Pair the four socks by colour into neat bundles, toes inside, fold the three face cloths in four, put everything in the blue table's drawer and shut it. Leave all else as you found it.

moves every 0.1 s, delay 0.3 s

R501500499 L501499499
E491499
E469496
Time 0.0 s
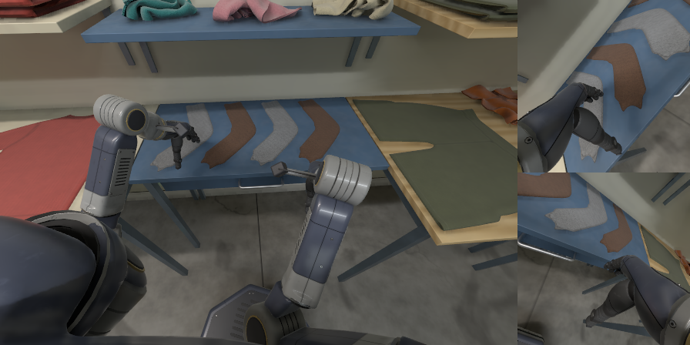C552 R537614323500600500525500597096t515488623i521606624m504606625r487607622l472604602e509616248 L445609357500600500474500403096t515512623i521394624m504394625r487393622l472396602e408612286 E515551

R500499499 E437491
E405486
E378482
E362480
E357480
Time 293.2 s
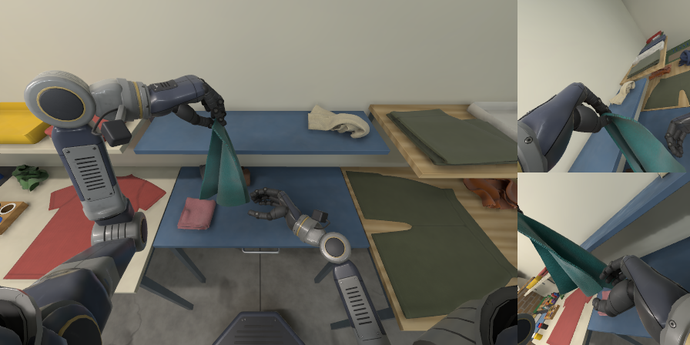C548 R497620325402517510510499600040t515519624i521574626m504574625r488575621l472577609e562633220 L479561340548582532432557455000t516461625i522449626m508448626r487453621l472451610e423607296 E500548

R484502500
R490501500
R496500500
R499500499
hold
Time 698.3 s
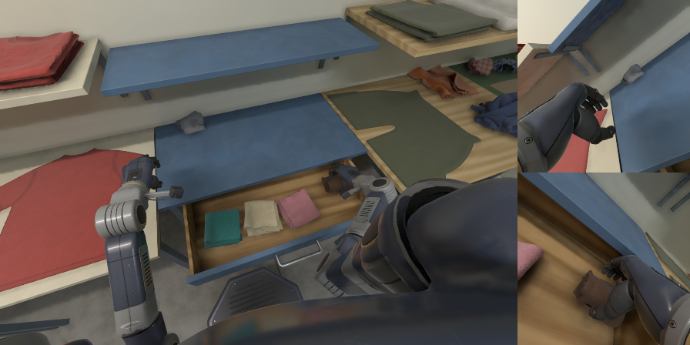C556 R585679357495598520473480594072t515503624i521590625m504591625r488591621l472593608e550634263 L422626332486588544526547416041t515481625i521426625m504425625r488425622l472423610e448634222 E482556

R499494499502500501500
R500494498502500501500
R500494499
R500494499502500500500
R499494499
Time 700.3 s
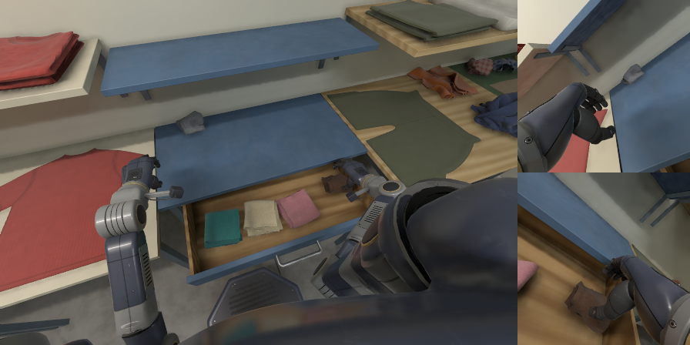C556 R584667355491594532474467591072t515503624i521590625m504591625r488591621l472593608e547634260 L422626332486588544526547416041t515481625i521426625m504425625r488425622l472423610e448634222 E482556

R500495497501500501500
R501495497502500501500
R500495497
hold
R500499499
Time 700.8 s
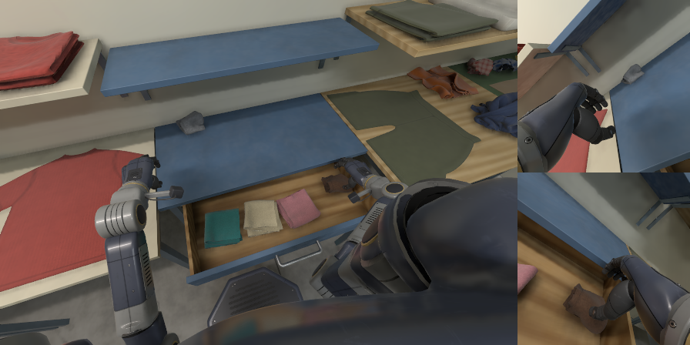C556 R584664354491593535475464590072t515503624i521590625m504591625r488591621l472593608e547634259 L422626332486588544526547416041t515481625i521426625m504425625r488425622l472423610e448634222 E482556

hold
hold
R500496499 L500500503t500506500i500494500m500494500r500494500l500494500
R500493499 L501500508499499499500t500514500i500485500m500486500r500486500l501489500
R500488499501500500500 L501501516497498499500t500517500i500483500m500483500r500485500l501487499
R500484498 L502502524496497499500r500488499
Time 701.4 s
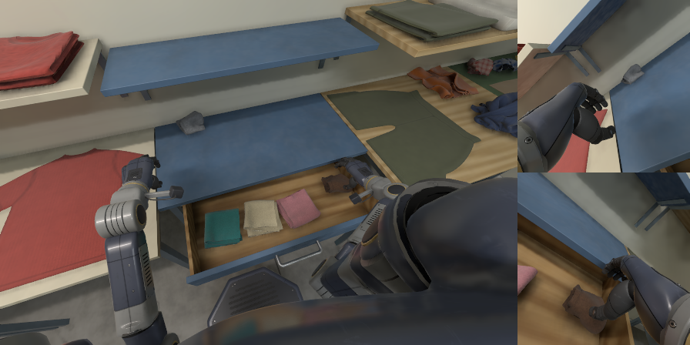C556 R584663354490593536475463589072t515503624i521590625m504591625r488591621l472593608e546634259 L422627333486588544526547416041t515481625i521426625m504425625r488425622l472423610e448634222 E482556

R500481497501500501500 L505503530495497498500l500494498
R500479496502500501500 L506503533494497498500
R500478496502500501500 L507503534495497498500r500499500
R500479496502500501500 L507503534495497498500
R499480495502500501500 L508504534495497498500
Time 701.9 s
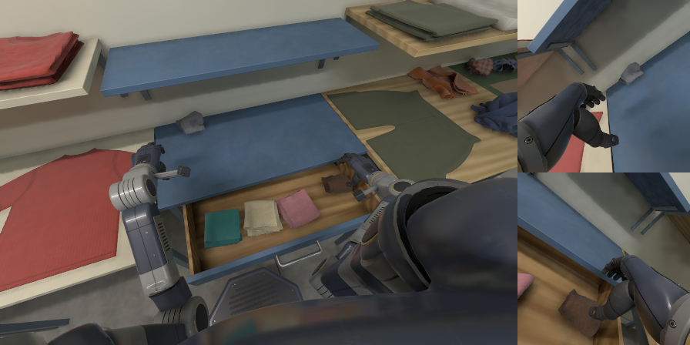C556 R584655353490592538475461589072t515503624i521590625m504591625r488591621l472593608e546634259 L424628345487592537531539414076t515499625i521408626m504408626r488408621l473408608e460632239 E482556

R498481494502499501500 L509505533495497498500
R497481493503499501500 L511505532495497498500e513478531
R497482492503499500500 L511505532496497498500
R497485492502498501500 L511506529496497498500
R497487492502498501500 L509505524497498499500
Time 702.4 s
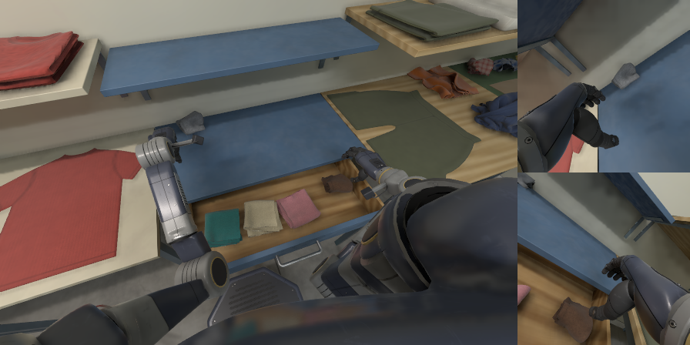C556 R584644351488590541475457587072t515503624i521590625m504591625r488591621l472593608e547634260 L428631364489596526538528412077t515499625i521408626m504407626r488407621l473406607e470622260 E482556

R497490494 L506503516498498499500
R498494496501499500500 L504502509
R499497498
hold
hold
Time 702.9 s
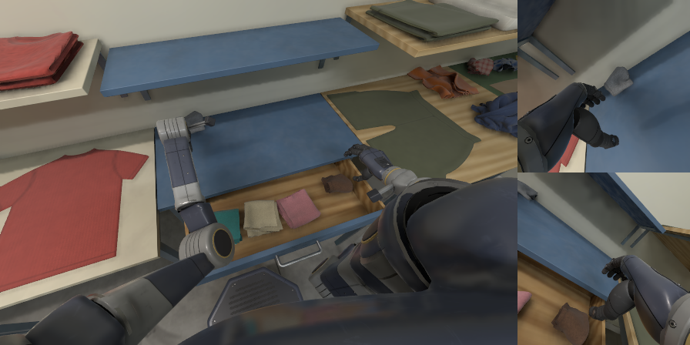C556 R582637347486589544473454585072t515503624i521590625m504591625r488591621l472593608e546634259 L433634377491598519542521412077t515499625i521408626m504407625r488407621l473406607e473612273 E482556

L500499499
hold
L498499498 B500500499
L496500497 B500500497
L493500496500499500500 B500500495
L492499495500498500500 B500500493
L490499494500498500500 B500500491
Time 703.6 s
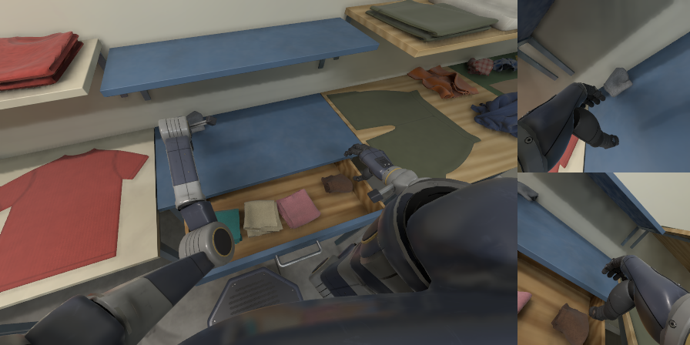C556 R582637347486589544473453584072t515503624i521590625m504591625r488591621l472593608e546634259 L434634378491598519542521412077t515499625i521408626m504407626r488407621l473406607e473612274 E482556

L488500493500498500500 B500500489
L486500492500497500500 B500500487
L485499492500497500500 B500500486
L483499491500497500500 B500500484
L482499489500497500500 B500500483
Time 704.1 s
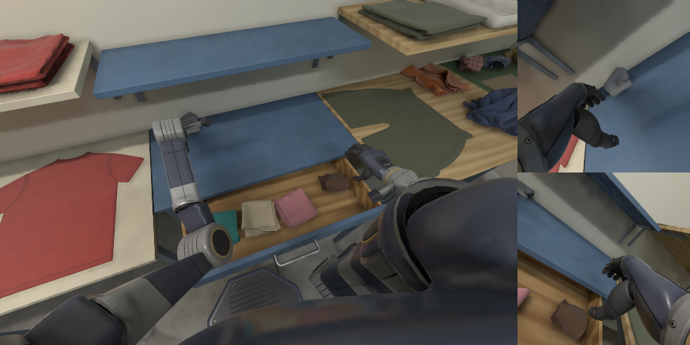C556 R582637347486589544473453584072t515503624i521590625m504591625r488591621l472593608e546634259 L429634375490598519545521413077t515499625i521408626m504407625r488407621l473406607e472613273 E482556

L481500488500496500500 B500500481
L480500487500496500500e498501500 B500500480
L479499486500496500500 B500500479
L478499486500496500500 B500500478
L477500485500495500500 B500500478
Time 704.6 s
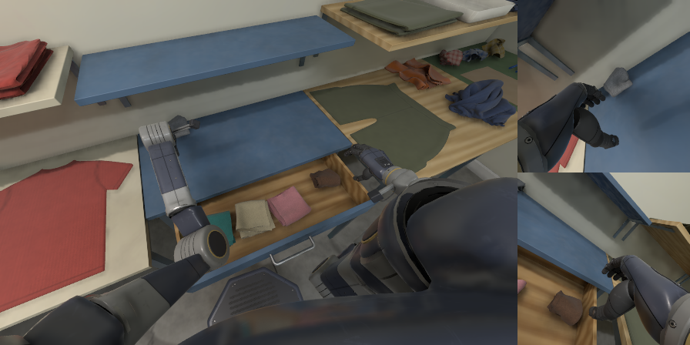C556 R583637347486589544473453584072t515503624i521590625m504591625r488591621l472593608e546634259 L420634371489598518550521416077t515499625i521408626m504407625r488407621l473406607e470615272 E482556

L478499485500495500500 B500500477
L478499484500496500500 B500500477
L478500483500496500500 B500500476
L479500483500495500500 B500500477
L479499483500495500500 B500500477
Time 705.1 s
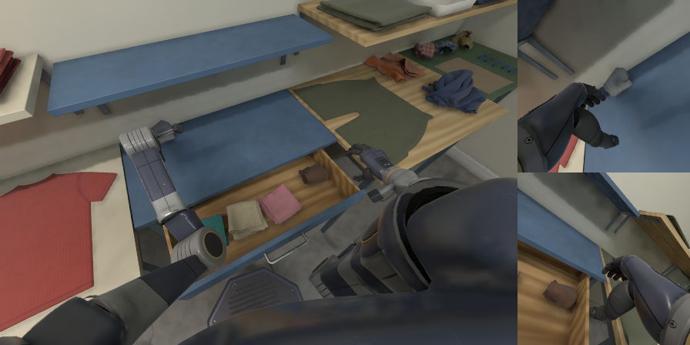C556 R583637347486589544473453584072t515503624i521590625m504591625r488591621l472593608e547634259 L409634364488598517557521420077t515499625i521408626m504407625r488407621l473406607e468616272 E482556

L479500482500496500500 B500500477
L480500483500496500500e498501500 B500500478
L481499483500496500500 B500500479
L483499484500496500500 B500500479
L484499484500496500500 B500500480
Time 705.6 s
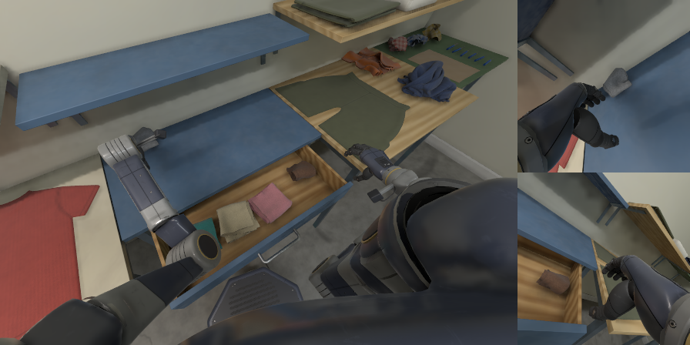C556 R583637347486589544473453584072t515503624i521590625m504591625r488591621l472593608e546634259 L396634354486598516564521426077t515499625i521408626m504407625r488407621l473406607e464618270 E482556

L485499485500496500500 B500500482
L486500486500496500500 B500500484
L487500487500497500500 B500500485
L489500488500498500500 B500500486
L491499489500498500500 B500500488
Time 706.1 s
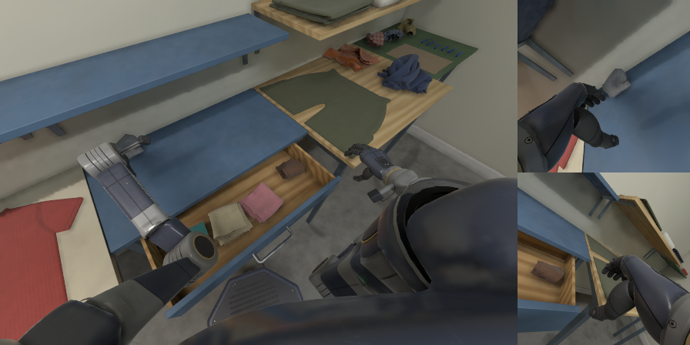C556 R583637347486589544473453584072t515503624i521590625m504591625r488591621l472593608e546634259 L387634346485598515569521431077t515499625i521408626m504407626r488407621l473406607e463619270 E482556

L492499491500498500500 B500500490
L493500492500498500500 B500500492
L495500494 B500500494
L497500496 B500500496
L498500497
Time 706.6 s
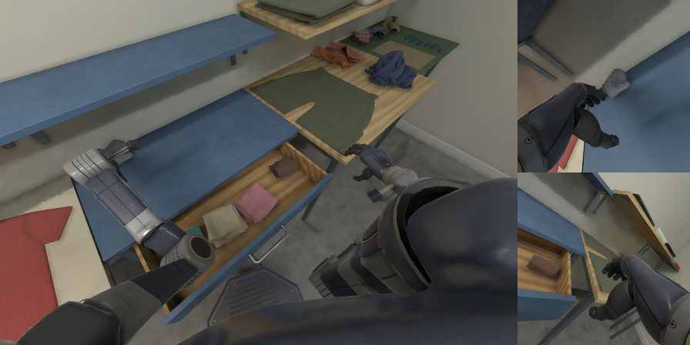C556 R583637347486589544473453584072t515503624i521590625m504591625r488591621l472593608e546634259 L381634340484598514572521434077t515499625i521408626m504407625r488407621l473406607e461620269 E482556

hold
L500499499
hold
hold
Lm500501500r500501500l500501500
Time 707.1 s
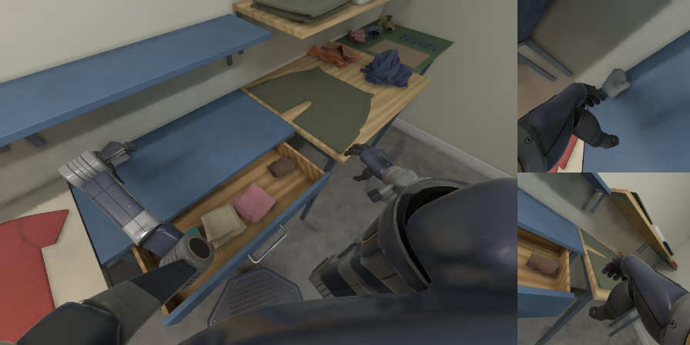C556 R583637347486589544473453584072t515503624i521590625m504591625r488591621l472593608e546634259 L379634338484598514573521435077t515499625i521408626m504407626r488407621l473406607e460620269 E482556

L498500502t500497500i500501500r500502500l500502501
L495500506t501485501i500507501m500504500
L491500512500499499500t500497500i500502500m500501500
L487500517499499499500t501486500i500508500m500505500r500501500
L484501522499499499500t500506499i500498499m500500499
L482502525499499499500m500500499
L481502525500499499500m500498500
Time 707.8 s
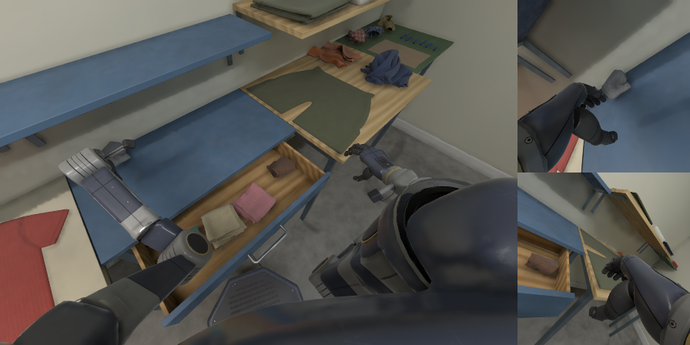C556 R583637348486589544473453584072t515503624i521590625m504591625r488591621l472593608e546634259 L377634342485598513574520435064t515490625i521412626m504410626r488409621l473408608e459618272 E482556

L481503524500499499500
L481504525499499498500
L480506526499499498500
L480509525499498499500
L481512524499498499500
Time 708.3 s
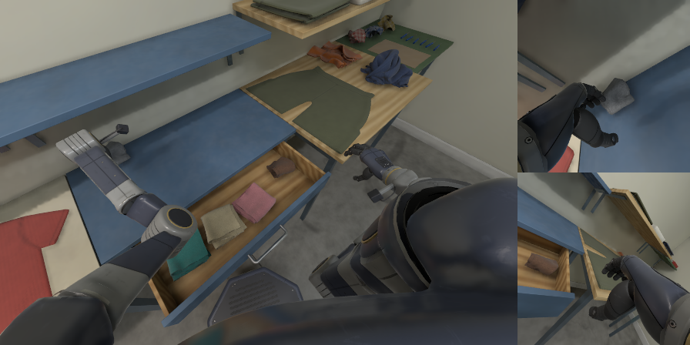C556 R583637347486589544473453584072t515503624i521590625m504591625r488591621l472593608e547634259 L368636355487599511575517436071t515496624i521411625m504410625r488410621l473408608e450609283 E482556

L487516516500499499500
L494520507
L498524502
L500525500
L500519499
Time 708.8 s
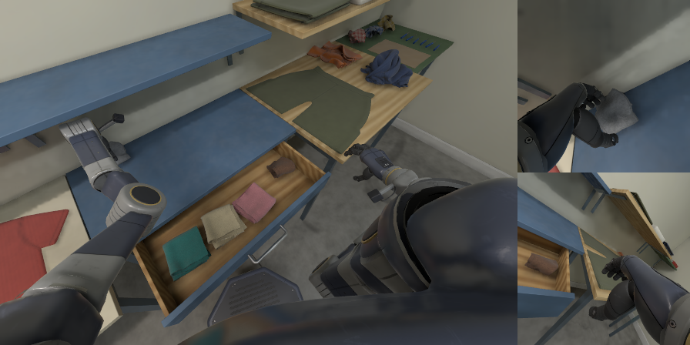C556 R583637347486589544473453584072t515503624i521590625m504591625r488591621l472593608e547634259 L358642368490599507577512438071t515496624i521410625m504410625r488410621l473408608e435598290 E482556

L500512499
L501506498
L501503498
hold
Lm500501500
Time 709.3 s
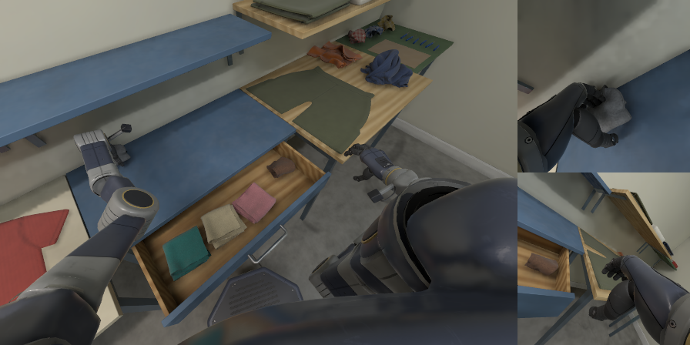C556 R583636347486588544473453584072t515503624i521590625m504591625r488591621l472593608e547634259 L357653370490599508577513438071t515496624i521410625m504410625r488410621l473408608e432600288 E482556

Li500500501
L500504498
L500506498500501500500
L501506498501501501500r499500501
L501505498501500501500
L501505498501500501500
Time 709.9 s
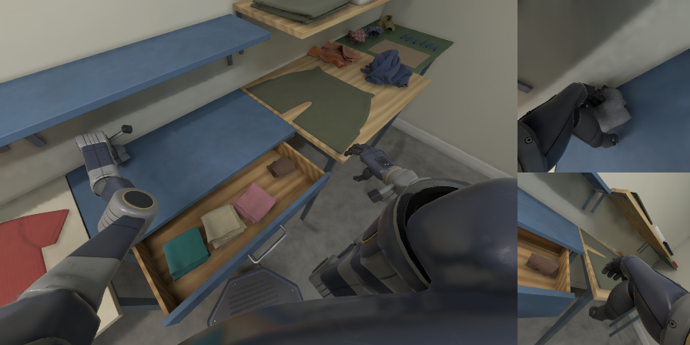C556 R583637347486589544473453584072t515503624i521590625m504591625r488591621l472593608e546634259 L357653370489599509577514438071t515496624i521410626m504410625r488410621l473408608e432600288 E482556

L501505498500500501500
Li500499499
Lm501500501
Lr500501499
hold
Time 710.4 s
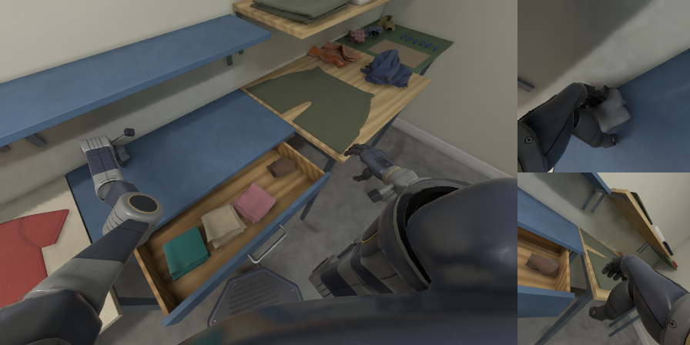C556 R582637348486588544473453584072t515503624i521590625m504591625r488591621l472593608e546634260 L356654370485598512576519438071t515496624i521411626m504410625r487409622l473408608e433603287 E482556

hold
Li501500500r501500500
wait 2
Lt500495500i500506500m500504500r500505500l500504501
Lt500494500i500507500m500505500l500505501
Li500507501r500505500l500506501
Lt500495500i500507501m500505500r500505500l500505500
Lt500495500m500505500r500505500l500504500
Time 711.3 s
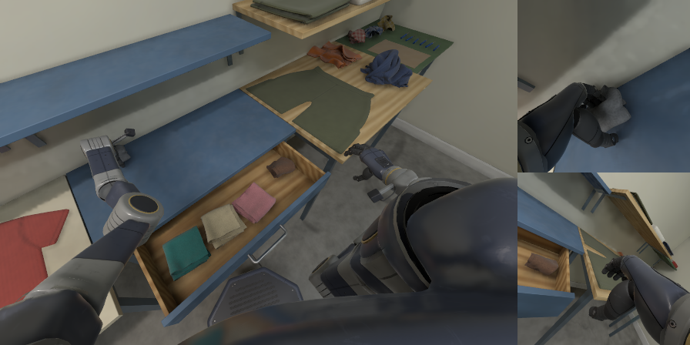C556 R582637348486588544473453584072t515503624i521590625m504591625r488591621l472593608e546634260 L356654370485598512576519438067t515494624i521412625m504412625r488412621l473411609e433603287 E482556

Lm500505500r500505500l500504500
Lt500496500m500505500r500505500l500504500
Lt500496500i500505500m500505500r500505500l500504500
Lr500505500l500504500
L502505498t499496500m500505500r500505500l500504500
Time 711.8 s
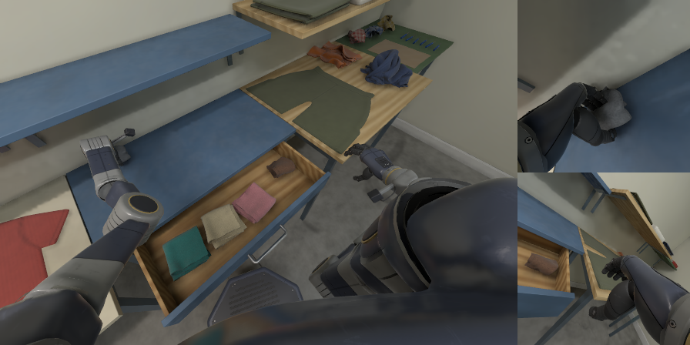C556 R583637347486588544473453584072t515503624i521590625m504591625r488591621l472593608e546634259 L356654370485598512576519438055t515487624i521417626m504417625r488418621l473418609e433603287 E482556

Lt499496500i500505500m500505500r500505500l500504500
Lr500505500l500504500
L502506498t500496500i500505500m500505500r500505500l500504500
Lt500496500i500506499m500505500r500505500l500504500
Lr500505500l500504500
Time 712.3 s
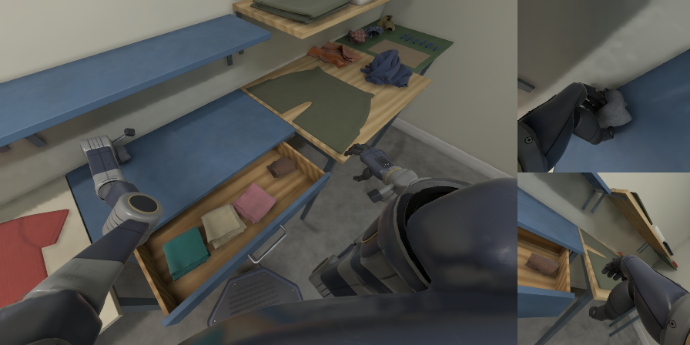C556 R582637347486588544473453584072t515503624i521590625m504591625r488591621l472593608e546634260 L356654370485598512576519438047t515482624i521420626m504421625r488424622l473425609e433603287 E482556

Lt500496500i500506500m500505500r500505500l500505500
L502505497t500496500m500505500r500505500l500505500
Lt500496500r500506500l500505500
L502506497t500496500i500506500m500505500r500506500l500505500
Lt500495500i500507500m500505500r500506500l500505500
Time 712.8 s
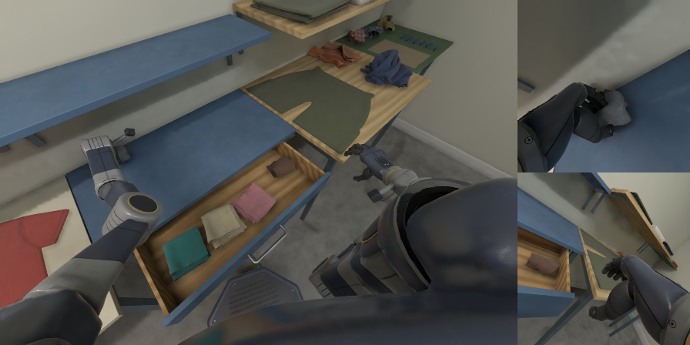C556 R582637348486588544473453584072t515503624i521590625m504591625r488591621l472593608e546634260 L356654370485598512576520438040t515478624i521423625m504424625r488429622l473430609e433603287 E482556

Lt500495500m500505500r500506499l500506500
Lt500495500i500508499m500505500r500507499l500506500
Lt499494500i500509499m500505500r500507499l500506500
L502506497m500505500l500506500
Lt499493499i500502499m500505500r500506500l500506500
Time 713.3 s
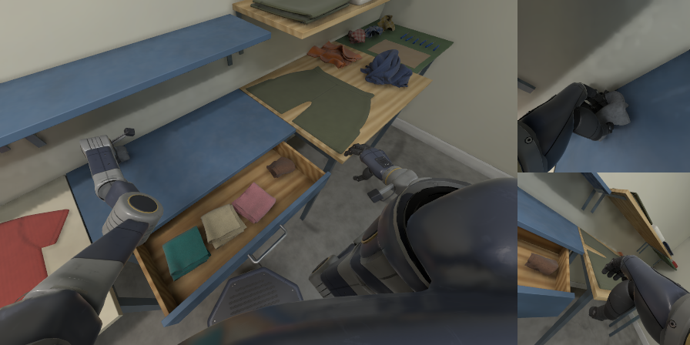C556 R582637348486588544473453584072t515503624i521590625m504591625r488591621l472593608e546634260 L356653370485598512576520438030t516473625i521427626m504429625r488436622l472440609e433603287 E482556

L502506497t500492499m500506500r500506500l500506500
Lt500492499r500506499l500505500
Lt500497499i500501500m500502499r500505499l500502500
L502506497t502484495i499509499m500506498r500496499l501487499
Lt503470487i499517496m500510496
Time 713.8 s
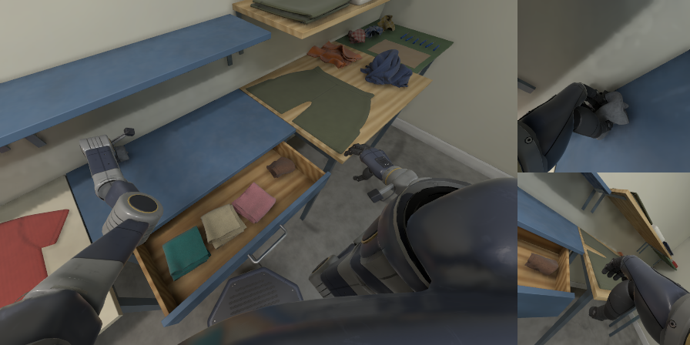C556 R582637348486588544473453584072t515503624i521590625m504591625r488591621l472593608e546634260 L356653370485598512576519438023t515469625i521430625m504432626r488441623l472448610e433603287 E482556

Lt505461480i499522493m501513495
L501505498500500499500t505467482l500496500
Lt505471484
L501506499500500500500i499521493r500501500
L500505499m500512496
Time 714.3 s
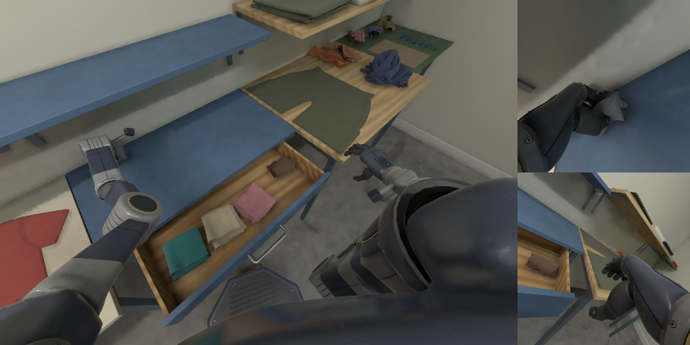C556 R582637348486588544473453584072t515503624i521590625m504591625r488591621l472593608e546634260 L356653370485598512576519438009t515457622i521432625m504434625r487438622l473437609e433603287 E482556

L500505499500500500500
L500505499501500501500
L500505499501500501500t505471483i500521493l500501500
L500504499501500501500
L500504499501500501500
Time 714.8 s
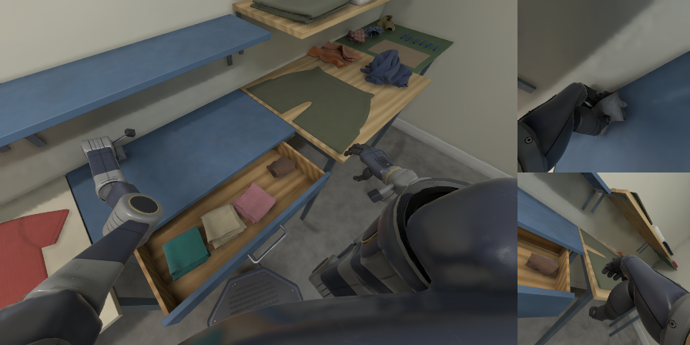C556 R582637348486588545473453584072t515503624i521590625m504591625r488591621l472593608e546634260 L356653370483598514576522438009t515457622i520433625m504435625r487439622l473437609e433603287 E482556

L499504499501500501500
L499503499502500502500
L499503498502500502500
L499504499502500502500
L499504499502500502500
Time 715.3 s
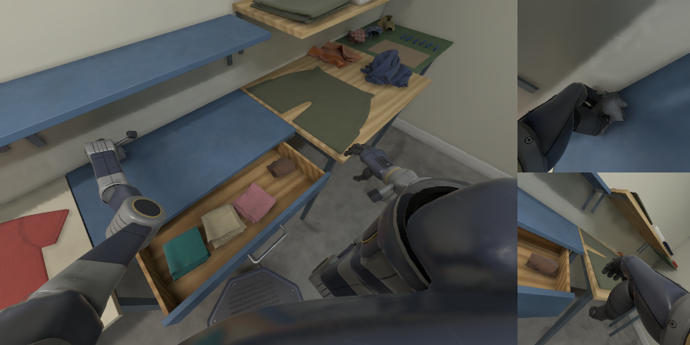C556 R582637348486588544473453584072t515503624i521590625m504591625r488591621l472593608e546634260 L355653371479596517575527439008t515457622i520432625m504435625r487439622l473438609e434605286 E482556

L499503498502500502500
L499503499502500502500
L499503499502499503500
L499503499502499503500
L499503499502500503500
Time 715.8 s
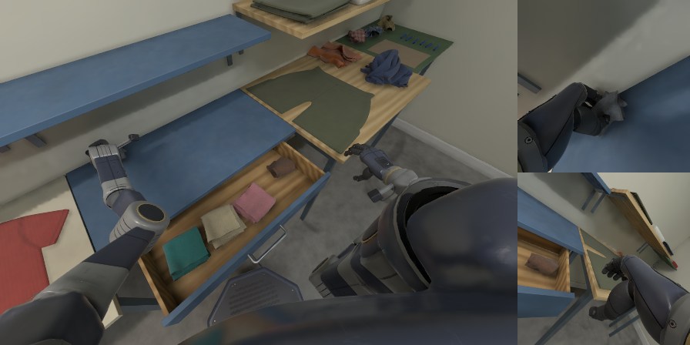C556 R582637348486588544473453584072t515503624i521590625m504591625r488591621l472593608e546634260 L355653371474594521573533440008t515457622i520432625m504435625r487439622l473438609e435607284 E482556

L499503499502500503500
L499503499502500502500
hold
hold
L500503498500500500500
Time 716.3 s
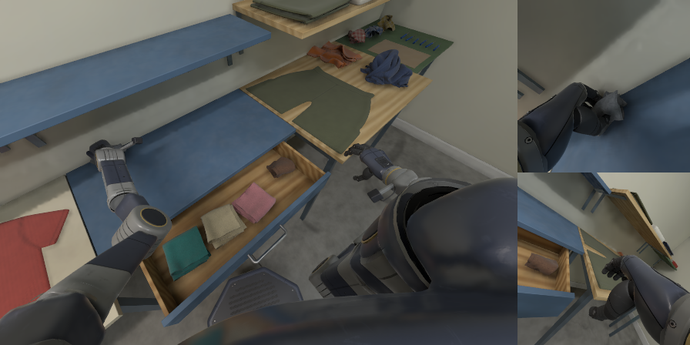C556 R582637348486588544473453584072t515503624i521590625m504591625r488591621l472593608e546634260 L354654372468591525571540442008t515456621i520432625m504435625r487439622l473438609e436609282 E482556

hold
hold
L499503498
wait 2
L500503499
hold
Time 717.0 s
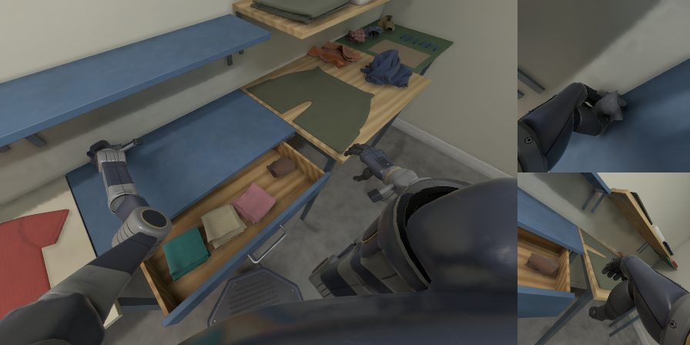C556 R582637348486588544473453584072t515503624i521590625m504591625r488591621l472593608e546634260 L354654372468591526570542442008t515456621i520432626m504435625r487439622l473438609e436610281 E482556

hold
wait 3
L500501497
L501498496
L503494496
L506489494500501500500
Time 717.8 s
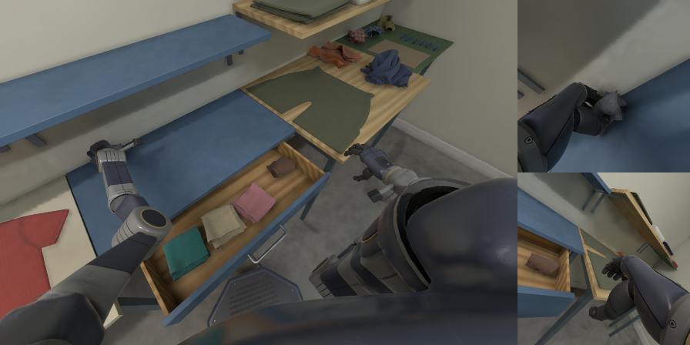C556 R582637348486588544473453584072t515503624i521590625m504591625r488591621l472593608e546634260 L354654372467591526570542442008t515456621i520432626m504435625r487439622l473438609e436610281 E482556

L508485493
L509484492501502500500
L510484492t504472484
L512485493500502500500
L514486493500503500500
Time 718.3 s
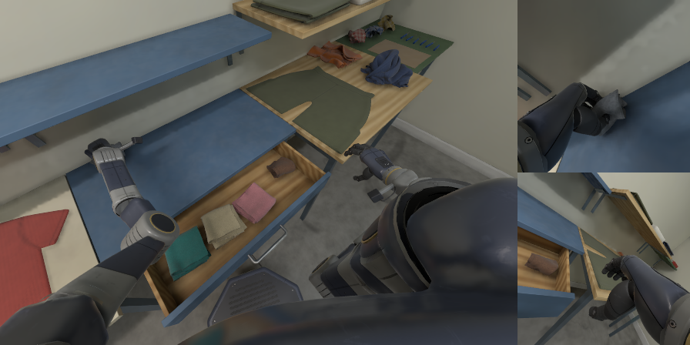C556 R583636347486589544473453584072t515503624i521590625m504591625r488591621l472593608e547634259 L357649369468591527569542441008t515456621i520432626m504435625r487438622l473438609e440612279 E482556

L514487492500503500500
L515488493500503500500
L516489493500504499500
L515491493500504499500
L513493494500503500500
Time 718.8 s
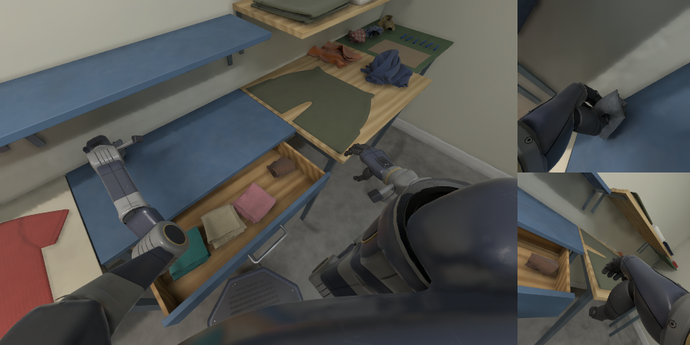C556 R583636347486589544473453584072t515503624i521590625m504591625r488591621l472593608e547634259 L364641366469591529566542438008t515456621i520432626m504435625r487438622l473438609e446617275 E482556

L510496495500502500500
L506497497
L503498498500501500500
hold
hold
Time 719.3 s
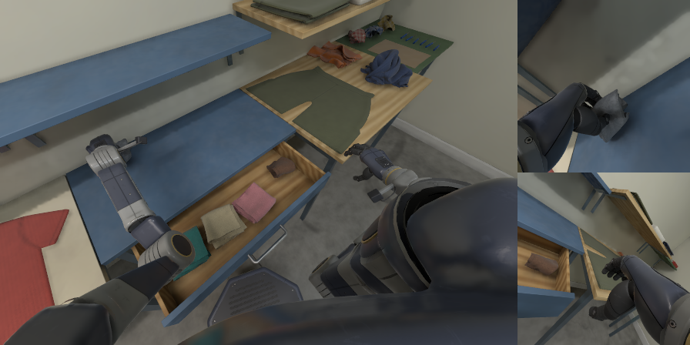C556 R583637347486589544473453584072t515503624i521590625m504591625r488591621l472593608e546634259 L372638363471591530563542434008t516456621i520432626m504435625r487438622l473438609e449621270 E482556

hold
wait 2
L503497498
L507493496500502500500
L514488494501504501500
L521483492502506501500
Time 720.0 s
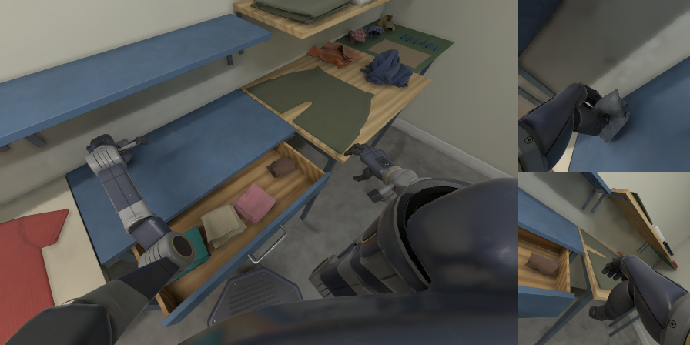C556 R583637347486589544473453584072t515503624i521590625m504591625r488591621l472593608e547634259 L372637363472591531562542434008t516456621i520432626m504435625r487438622l473438609e449621270 E482556

L527479491502508501500
L530478491502509501500
L532481492501509501500r500501500
L533484492501509501500
L534489493501509501500
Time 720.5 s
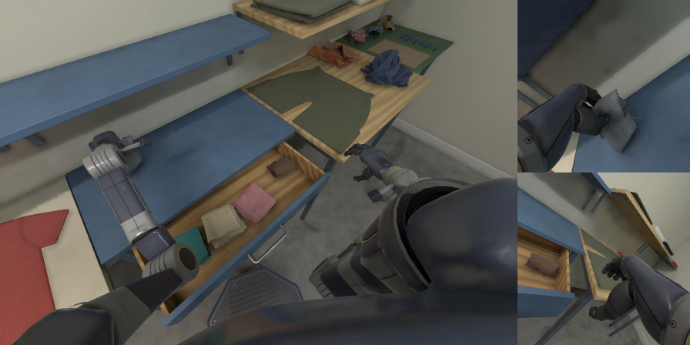C556 R583637347486589544473453584072t515503624i521590625m504591625r488591621l472593608e546634259 L383629360473589536554545429007t516456621i520432626m504435625r487439622l473438609e451624264 E482556

L533493493501510500500
L534495494501510500500
L535497496501510500500
L536497497501510500500
L537497497501511500500t502473484
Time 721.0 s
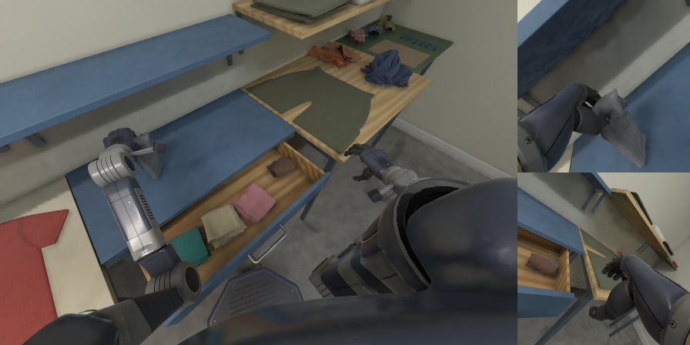C556 R582637347486589544473453584072t515503624i521590625m504591625r488591621l472593608e546634259 L402622356479588542540547421007t517455621i520432626m504435625r487439622l473438609e454628256 E482556

L537497498501511500500
L537498498501511500500e504502491
L538498499501511500500
L538498499501510500500
L538499499500511500500
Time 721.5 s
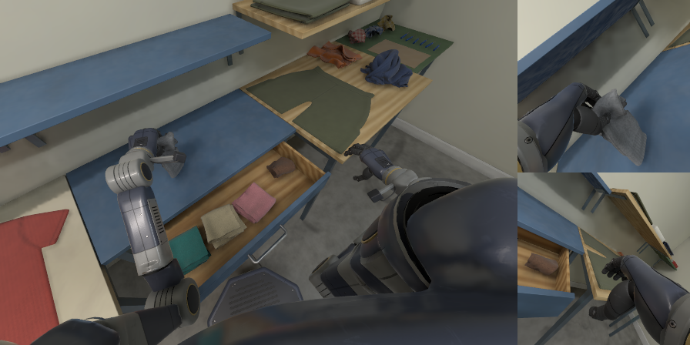C556 R582637348486589544473453584072t515503624i521590625m504591625r488591621l472593608e546634259 L423621355487587547523549416007t518455621i520432626m504435625r487439622l473438609e454631248 E482556

L538499498500511499500
L537499498501511499500
L537499498501511500500t501473485
L537499497500510500500
L537500497500510500500m500511496
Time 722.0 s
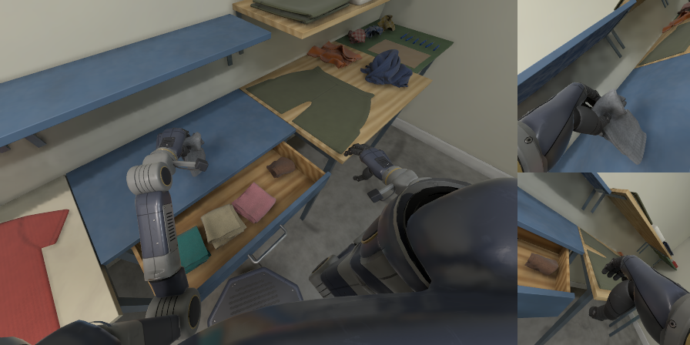C556 R582637348486589544473453584072t515503624i521590625m504591625r488591621l472593608e546634259 L442621355496587549507549413006t519455621i520432626m504436625r487439622l473438609e455632244 E482556

L538502497500511500500r500501500
L538503497500511499500i501523492l500501500
L538504497500511499500
L537505497500510500500
L538506497500510500500t499473484
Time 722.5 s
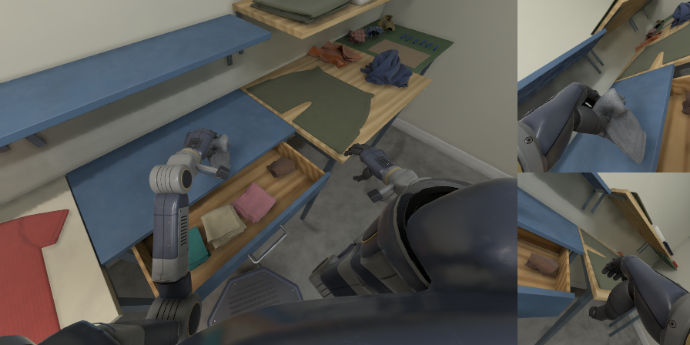C556 R582637348486589544473453584072t515503624i521590625m504591625r488591621l472593608e546634259 L466621354507587549487550414005t521454621i519432626m503437625r487440622l473438609e455632242 E482556

L538506497500511500500
L536507497500510500500
L535508496500510499500
L534508496500510499500
L533509495500509500500
